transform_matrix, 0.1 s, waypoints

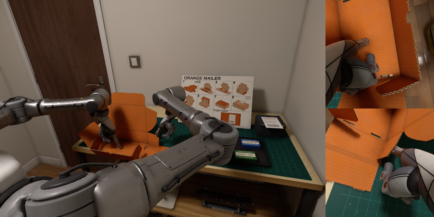R 695 -234 903, -11 -40 -91, 27 87 -42, 0, tips 29 90 95, 28 155 104, 6 44 69, -10 41 63. L 604 132 903, -26 57 -78, -32 71 63, 0, tips 29 -91 94, 28 -159 100, 5 -43 69, -11 -41 64. Base. Camera -42 -444 1419, 86 30 -41, 30 -95 -7
right matrix: -0.955 0.273 -0.115 0.695 0.296 0.867 -0.401 -0.234 -0.010 -0.417 -0.909 0.903; gripper: 0.000; thumb: 0.029 0.090 0.095; index: 0.028 0.155 0.104; middle: 0.006 0.044 0.069; ring: -0.010 0.041 0.063
left matrix: -0.910 -0.319 -0.265 0.604 -0.414 0.707 0.573 0.132 0.005 0.631 -0.776 0.903; gripper: 0.000; thumb: 0.029 -0.091 0.094; index: 0.028 -0.159 0.100; middle: 0.005 -0.043 0.069; ring: -0.011 -0.041 0.064
base: 0.000 0.000 0.000

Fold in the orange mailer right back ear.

right matrix: -0.900 0.407 -0.157 0.638 0.436 0.840 -0.323 -0.217 0.000 -0.360 -0.933 0.898; thumb: 0.029 0.091 0.095; index: 0.031 0.153 0.107; middle: 0.006 0.043 0.069
left matrix: -0.905 -0.314 -0.286 0.602 -0.425 0.672 0.607 0.137 0.001 0.671 -0.742 0.898; index: 0.030 -0.156 0.103; ring: -0.010 -0.041 0.064
